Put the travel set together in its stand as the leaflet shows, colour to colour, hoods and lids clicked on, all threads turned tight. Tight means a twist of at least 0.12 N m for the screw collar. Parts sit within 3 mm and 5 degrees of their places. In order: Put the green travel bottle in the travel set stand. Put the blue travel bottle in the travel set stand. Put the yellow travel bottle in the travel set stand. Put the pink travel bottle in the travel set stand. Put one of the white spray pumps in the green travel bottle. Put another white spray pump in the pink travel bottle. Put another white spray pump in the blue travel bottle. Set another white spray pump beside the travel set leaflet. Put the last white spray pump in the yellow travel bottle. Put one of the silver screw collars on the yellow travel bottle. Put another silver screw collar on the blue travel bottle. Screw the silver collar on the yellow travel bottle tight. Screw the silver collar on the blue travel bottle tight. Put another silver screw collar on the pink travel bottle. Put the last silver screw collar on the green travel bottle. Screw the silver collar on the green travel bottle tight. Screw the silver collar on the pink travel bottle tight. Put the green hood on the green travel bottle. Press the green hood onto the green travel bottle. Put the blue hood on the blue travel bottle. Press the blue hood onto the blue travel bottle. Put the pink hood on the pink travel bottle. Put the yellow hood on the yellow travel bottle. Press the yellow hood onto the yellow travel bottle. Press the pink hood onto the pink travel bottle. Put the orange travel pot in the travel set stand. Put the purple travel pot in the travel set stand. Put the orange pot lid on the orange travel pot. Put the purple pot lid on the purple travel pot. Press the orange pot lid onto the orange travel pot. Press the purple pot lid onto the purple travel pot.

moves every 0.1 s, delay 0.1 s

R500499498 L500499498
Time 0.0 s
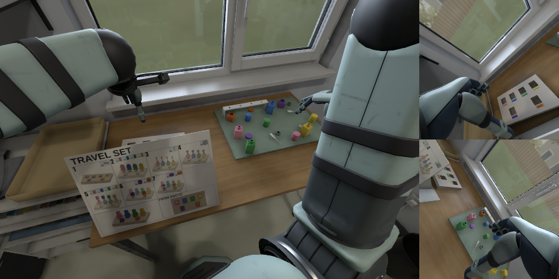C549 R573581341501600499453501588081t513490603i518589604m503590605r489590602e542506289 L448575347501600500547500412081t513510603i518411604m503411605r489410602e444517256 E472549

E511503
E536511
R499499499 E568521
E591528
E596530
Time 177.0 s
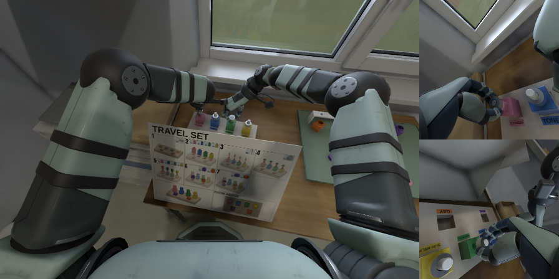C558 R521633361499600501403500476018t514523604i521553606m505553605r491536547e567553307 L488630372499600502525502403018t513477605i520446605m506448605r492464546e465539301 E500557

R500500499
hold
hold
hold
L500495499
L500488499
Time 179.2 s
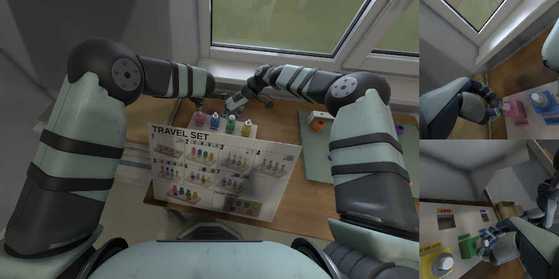C558 R521633361499600501403500476018t512523604i521553606m505553605r491536547e567553307 L489624372499600501525502403018t513477605i520446605m506447605r492464546e464535299 E500557

L498506498501500492500
L498508499501500493500
L498508499
L499507499
L500507499
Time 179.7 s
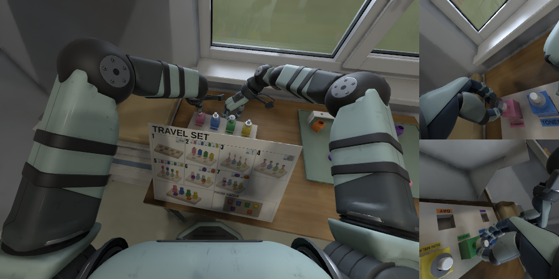C558 R521633361500600501403500476018t513523604i521553606m505553605r491536547e567553307 L488628372507600502525500403018t513477604i520446605m506447605r492464546e460537300 E500557

L500507499
L499507499
hold
hold
L500499498
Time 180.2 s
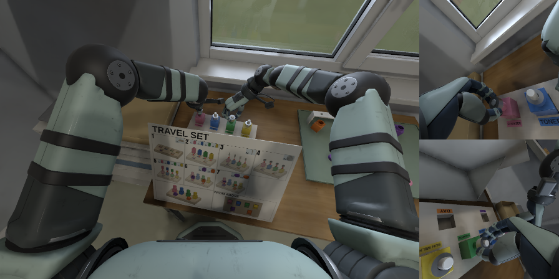C558 R521633361499600501403500476018t513523604i521553606m505553605r491536547e567553307 L488631372507600502525500403018t513477604i520446605m506447605r492464546e460538301 E500557

hold
hold
hold
R499504499 L499504500
R499507499500502500500 L500508500500502500500
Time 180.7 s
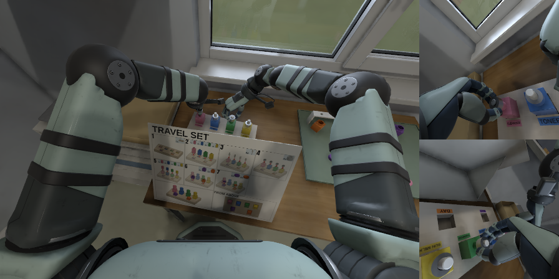C558 R521633361499600501403500476018t513523604i521553606m505553605r491536547e567553307 L488631372507600502525500403018t513477604i520446605m506447605r492464546e460538301 E500557

R499506499500511500500 L500506499500511500500
R500503499501523500500 L499502499500523500500
R500500499501535500500e523487491 L499501499500535500500
R499500499500541500500 L500499500500541500500
R500500499500528500500 L500499500500528499500
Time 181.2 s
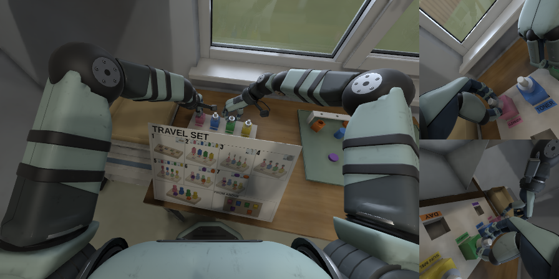C558 R521635361500600502401500513018t513523604i521553606m505553605r491536547e572550305 L489633372506600500487500401018t513477604i520446605m506447605r492464546e454538302 E500557

R500500499500511500500 L499499500500512499500
hold
L500499499
hold
hold
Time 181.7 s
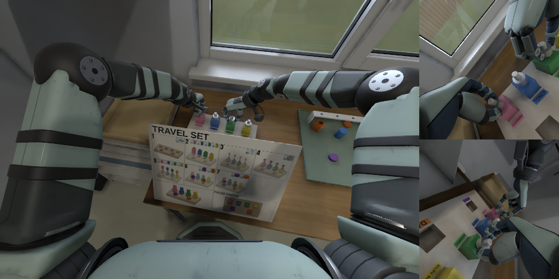C558 R521635361501600502405500530018t513523604i521553606m505553605r491536547e576548303 L489633372507600498470501405018t513477604i520446605m506447605r492464546e449539303 E500557

hold
L501500499
hold
Ri498494498m500495499
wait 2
R499500499500517500500 L500500499500516500500
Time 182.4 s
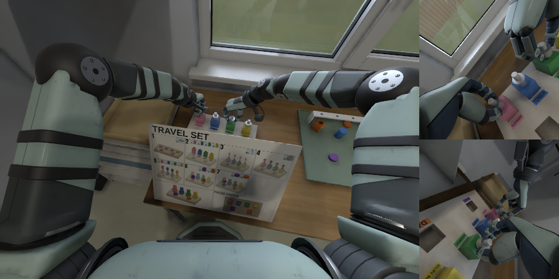C558 R521635361501600502404500530018t513523604i520553606m505553605r491536547e576548303 L489633372507600498470501405018t513477604i520446605m506447605r492464546e449539303 E500557

R499501499500533500500 L501500499500533500500
R499501499500541500500 L499500499500541500500
R499500499500542500500 L500500500500541499500
R499501499500542500500e491496502 L501500500500541499500
R499501499501542500500 L501500499501541499500
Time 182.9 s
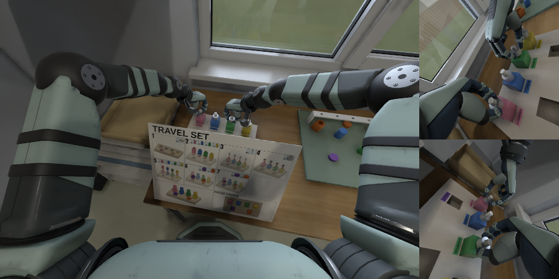C558 R521635361502600501432501573018t513523604i520553605m505553606r491536547e577544301 L489633372505600495427500432018t513477604i520446605m506447605r492464546e444545306 E500557

R500500499501542500500 L502499499501542500500
R499500499500539500500t501508498i499496498m500496498 L501499499500539500500t501492498i499506498
R499500499500524500500t500503500i500499500m500499500 L500500498500523500500t500497500i500502500m500501500
Rt500499500i500501500m500501500 Lt500501500i500499500m500499500
R500500498500500500500
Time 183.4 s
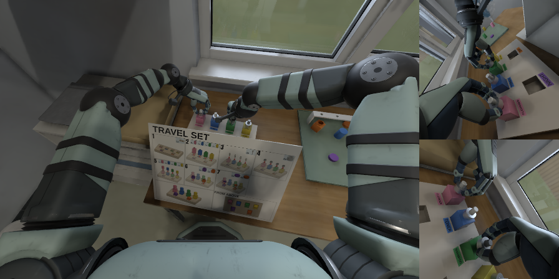C558 R521636361502600500490500600019t512522604i520553605m505553605r491536547e567543303 L490634372501600494400501491019t513477605i520446605m506447605r492464546e445565309 E500557

R500500499t501500500i500501500m500501500 Lt500501500i500499500m500499500
Rt501499500i500501500m500501500 Li500499500m500498500
Rt501497500i500503500m500503500 Lt500503500i500497500m500496500
Rt500493500i500508500m500508500r500499502 Lt500506500i500493500m500492500r500501502
Ri500508500r500499504 Lm500492500r500502505
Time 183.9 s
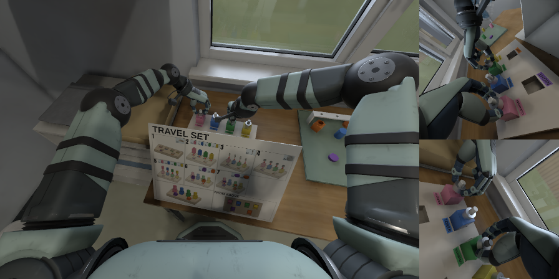C558 R521636361502600500491501600023t512520604i520555605m505556606r491536547e566543303 L490634372501600494400501491023t513480605i520443606m506445605r492464546e445565310 E500557

Rt500497500r500500505 Lt500503500r500502506
Rr501499505 Lr500502505
R500499499500498500500t500501500r501499504 L500499498500498500500r500501504
R501499499500488501500r500499504 L499499498502488501500r500500503
R503498498500476501500 L497499497505476502500
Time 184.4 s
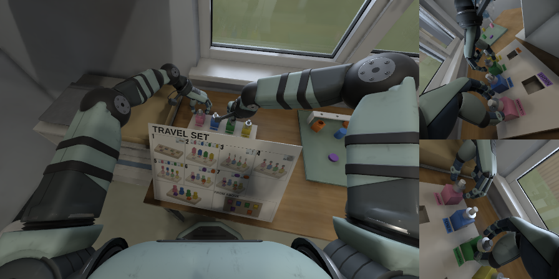C558 R521636361502600500488501599036t512515604i520563605m505563606r492534553e568543303 L490634372501600494401501488035t513485605i520437606m506437605r492467554e445561309 E500557

R504498497499466501500 L496498496505465502500
R502498498499457501500e526510495 L498499495503457501500
R500499500500452501500 L499500497501452501500
R500500500500450500500 L500500498500451501500
R499499500500450500500t500503500i500496500m500495499 L501500499500451500500t500496500i500505500m499503500
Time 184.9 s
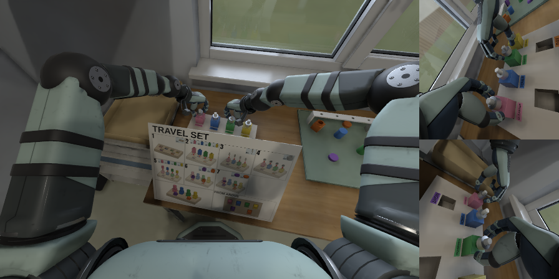C558 R522635361501600499427501568035t512515604i520563605m505563606r491534556e578546301 L488634372500600500433500426035t513485605i520437606m506437605r492466555e449539303 E500557

R499500499500450500500t500505500i500494500m500494499 L501500498501451500500t500494500i500506500m499505500
R499500499500450500500m500494500 L500499499501450501500i500506500
R499500498500449500500t500504500i500494500m500495500 L500498499500450501500t500495500i500506500m500505500
R499499498500460500500t500504500i500494500m500495500 L501499499500460500500t499495500i500506500m500505500
R499499498500480499500t500504500i500494500m500495500 L500500498500479500500t499495500i499507500m500505500
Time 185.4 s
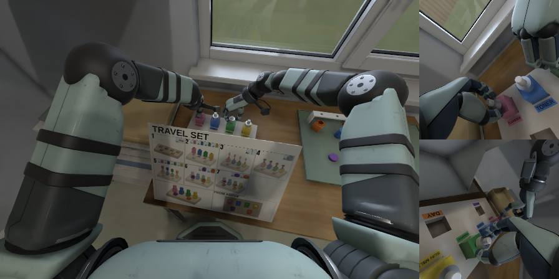C558 R521636361500600500401500485023t513520604i520556606m505556605r491534556e567555307 L489634371501600500514500401022t513478605i520445606m505443605r492466555e465539300 E500557

Rt500499500i499499500m500495500 Lt500500499m501500500
Rt500499500m500495500 Lt501495499i499503499m500501499
R500499498500505500500m500495500 L499500498500505500500t502490497i499504498m500503498r500500498
R500499499500514500500t500506499i500496499m500499499 L499500499500514500500i499503498
R500499498500528500500t501512497i500494498m500498498r500500498 L498500500500528500500t501492498m500503499r500500497
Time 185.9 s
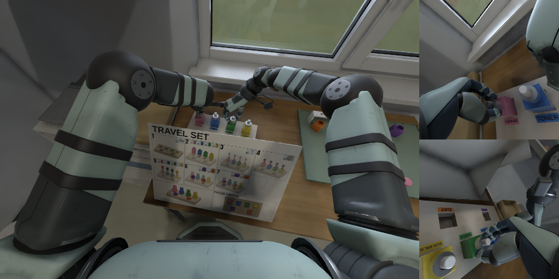C558 R521635361501600500402501480021t512519605i520554606m505550606r491534556e567554307 L489634371501600500520500402018t513476604i520448606m505444605r492466554e465539300 E500557

R500500498500543500500e528485489 L498500499500542500500i499505498
R500499498500551501500t502509498i499494499r500500497 L498499499500551499500t499492498m500504499r500500498
R499499498500554501500m500497499 L498499500500554499500t499491498r500500498
R499499499501555500500t503509498i498492498m500496498r500500498 L498500501500555499500t499490497i499506498m500505498r500500498
R500499499501555500500t503511498r500500498 L498500501500556499500m500505499r500500498
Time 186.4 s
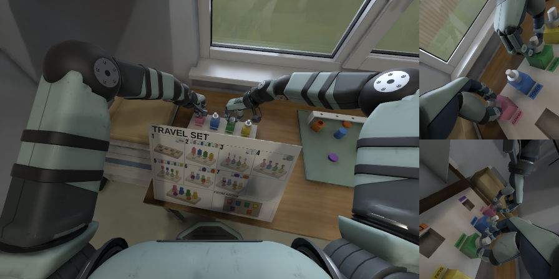C558 R522636361500600499413501549017t511522604i520554606m505551605r491534553e578547302 L489634371500600500452500412018t514476604i520447605m505444605r492466551e452538303 E500557

R500499500501553500500r500500498 L498499500500555499500r500500498
R499499500500551500500r500500498e472497508 L499499500501553499500
R499499500501542500500t502507498i499495498m500498499r500500499 L498499500501543499500t500494499i500503500m500503499e491552511
R500499499501523500500t500501500i500499500m500499500r500500501 L498500499500522500500t500499500i500501500m500501500r500500501
R500499499t500499500i500501500m500501500 Lt500501500i500499500m500499500
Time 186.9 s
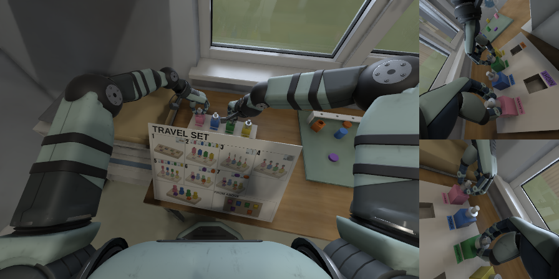C558 R522636361500600499485501599017t511522604i520553606m506550605r491534550e571543303 L489634372501600501401501486018t513476604i520447605m505444605r492466549e444557309 E500557

hold
Rt500499500i500501500m500501500 L501500498500499500500t500501500i500499500m500499500
Ri500501500m500502500 Lt500501500i500499500m500499500
Rt500496500i500504500m500504500 L499499498t500504500i500496500m500496500
Rt501493500i500508500m500510500r500500502 Lt499507500i500491500m500493500r500500502
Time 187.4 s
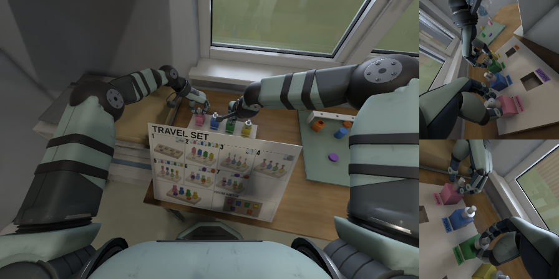C558 R522635361500600500491500600021t511520604i520556606m506552605r491534551e569543303 L488634372501600500400501491022t514478604i520445605m505442605r492466550e444559309 E500557

Rm500510500r500500503 L500499498t499506500m500495500r500500504
Rt501497500i500505499r500500503 Li500495500r500500504
Rt501500500 Lr500500503
R500499499500494500500r500500501 L500499498500494500500r500500502
R500499499500480500500r500500501 L501499498500480500500
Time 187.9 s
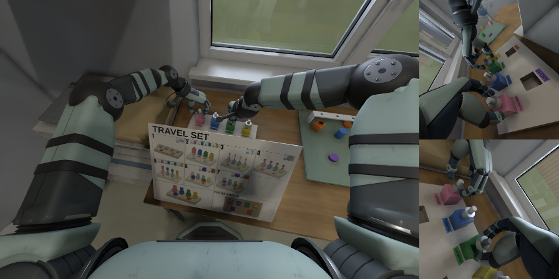C558 R522635361500600500491500600036t512514604i520563605m506563605r491534554e569543303 L488634372501600500400501490035t513484604i520437605m505437605r492466554e444559309 E500557

R501499499500465500500 L501498498500466500500
R501499499500456500500i500499500 L501499497500456500500
R501499499500452500500 L501499497500452501500
R500499500500450500500 L500499497500451501500
R499499500500449500500t500503500i500498500m500498500 L500499498500450501500t500497500i500503500m500503500
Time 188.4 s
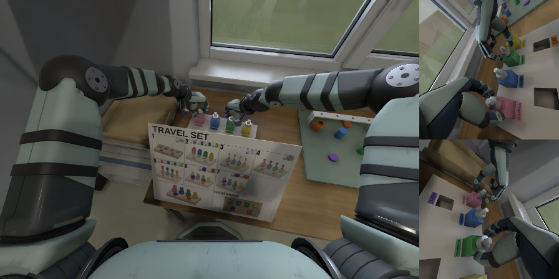C558 R522636361501600499429501571036t513515604i520563605m506563605r491534555e578545301 L489634372501600499430500429035t513485604i520437605m505437605r492466555e447541304 E500557

R499500500500449500500t500505500i500496500m500496500 L500500499501450500500t500495500i500505500m500505500
R499500499500450500500t500505500m500496500 L500499499501450500500t500495500i500505500m500505500
R499500498500450500500t500505500i500496500m500496500 L500499499500450500500t500496500i500505500m500505500
R499499498500457499500t500504500i500496500m500496500 L501499499500457500500t500496500i500505500m500505500
R499499498499476499500t500504500i500496500m500496500 L501499499500475500500t500496500i500505500m500505500
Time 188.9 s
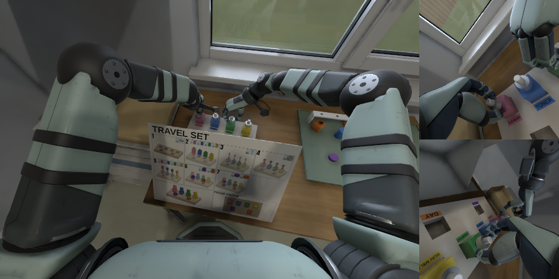C558 R522636361500600500400500497027t513520605i520559605m506559605r491534555e570552306 L489634371501600500503500400025t513480604i520442605m505442605r492466555e460539301 E500557

R499499498499492500500t500504500i500496500m500496500 Lt500496500i500506500m500506500
Rt500502500i500501500m500496500 Lt500501500i500506500m500500499
R499499497500504500500t500499500m500496500 L499500498500504501500t500497500i500501500m500502499
R500499498500513500500t500501500i500499500m499500500 L499500499500512501500t501492498i499502499m500504498
R500499499500525500500t500507498i499497499m500499499 L498500499500525500500t501489497i499503498m500505498r500500497
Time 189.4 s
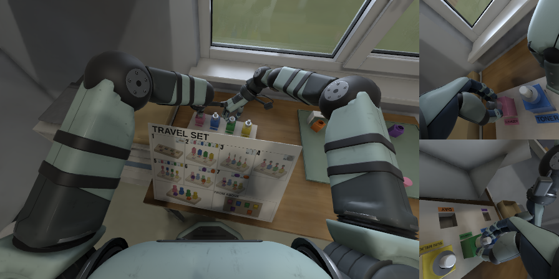C558 R521636361500600499402500479021t513522605i520557605m506553605r491534555e567554307 L489634371500600500521500402020t513479605i521447606m505445605r492466555e464540301 E500557

R500499498500540500500t501512497i499495499m500498499r500500498e527485489 L498500499500539499500
R499499498500550500500i499494499m500496499 L498500499500550499500
R499499498501554500500r500500498 L497500499500554499500t499491498i499505499m500506499r500500498
R499499499501554500500t502510497i499493498m499495498r500500498 L498500499500555499500t499490497m500506498r500500498
R500499499501555500500r500500498e501492497 L498500500500555499500t499489497i499506498m500507498r500500498
